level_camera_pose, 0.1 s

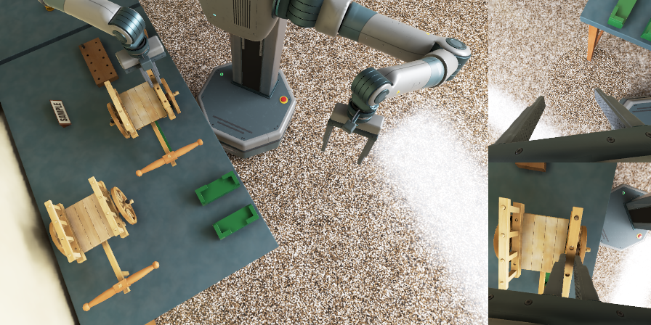R -303 940 593, 0 100 0, 87 0 49, 17. L 293 917 329, -2 95 -30, -90 11 41, 100. Base. Camera 1136, 0 95 31, 100 0 0
R424735398500600500587500549017 L573729332498595470410511541100 B500500500

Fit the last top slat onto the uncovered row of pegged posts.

R424737398500600500587500549000
